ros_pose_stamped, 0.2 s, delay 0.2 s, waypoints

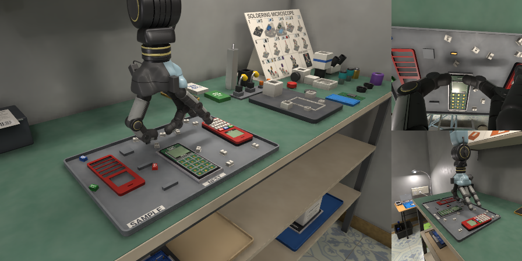R 512 -381 43, 0 0 -100, -36 -93 0, 22, tips 0 -23 158, 30 124 157, 0 22 160, -30 125 157. Camera 170 102 345, 41 -80 -44, -89 -46 0
pose: {position: {x: 0.5120, y: -0.3813, z: 0.0435}, orientation: {x: 0.983, y: -0.183, z: 0.002, w: 0.001}}
gripper: {position: 0.0215}
thumb: {thumb_x: 0.0000, thumb_y: -0.0229, thumb_z: 0.1578}
index: {index_x: 0.0303, index_y: 0.1245, index_z: 0.1568}
middle: {middle_x: 0.0000, middle_y: 0.0219, middle_z: 0.1599}
ring: {ring_x: -0.0303, ring_y: 0.1245, ring_z: 0.1569}

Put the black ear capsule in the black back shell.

pose: {position: {x: 0.5586, y: -0.3899, z: 0.0310}, orientation: {x: 0.983, y: -0.183, z: 0.001, w: 0.001}}
gripper: {position: 0.0182}
thumb: {thumb_x: 0.0000, thumb_y: -0.0226, thumb_z: 0.1579}
index: {index_x: 0.0303, index_y: 0.1230, index_z: 0.1588}
middle: {middle_x: 0.0000, middle_y: 0.0182, middle_z: 0.1600}
ring: {ring_x: -0.0303, ring_y: 0.1225, ring_z: 0.1589}
